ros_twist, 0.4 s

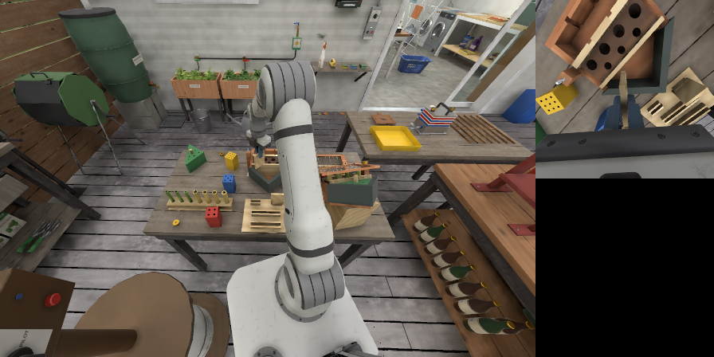R 634 -26 199, 0 0 -100, -87 -49 0, 8. Base. Head -17 50. Camera -2 127 789, 62 -19 -76, -29 -96 0

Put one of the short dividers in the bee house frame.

twist: {linear: {x: 0.128, y: -0.060, z: 0.016}, angular: {x: 0.00, y: 0.01, z: 0.74}}
gripper: {position: 0.000}
cmd_vel: {linear: {x: 0.000, y: 0.000}, angular: {z: 0.000}}
head: {pan: 0.00, tilt: 0.00}
